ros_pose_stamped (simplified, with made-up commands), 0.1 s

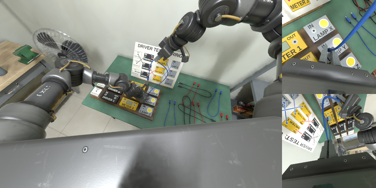R 527 -131 375, 30 40 -87, -80 61 0, 3. L 447 -88 79, 16 -53 -83, -96 -29 0, 11. Base. Camera 117 -6 733, 48 -4 -87, -9 -100 0
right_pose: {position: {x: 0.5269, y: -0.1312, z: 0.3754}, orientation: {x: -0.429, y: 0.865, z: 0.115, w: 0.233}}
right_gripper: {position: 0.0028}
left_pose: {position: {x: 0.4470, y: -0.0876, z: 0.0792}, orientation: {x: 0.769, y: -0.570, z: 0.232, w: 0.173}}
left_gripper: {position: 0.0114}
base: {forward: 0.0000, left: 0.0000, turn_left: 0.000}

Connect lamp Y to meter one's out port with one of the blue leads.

right_pose: {position: {x: 0.5268, y: -0.1312, z: 0.3755}, orientation: {x: -0.429, y: 0.865, z: 0.115, w: 0.233}}
right_gripper: {position: 0.0000}
left_pose: {position: {x: 0.4468, y: -0.0874, z: 0.0726}, orientation: {x: 0.769, y: -0.570, z: 0.233, w: 0.173}}
left_gripper: {position: 0.0000}
base: {forward: 0.0002, left: 0.0000, turn_left: 0.000}
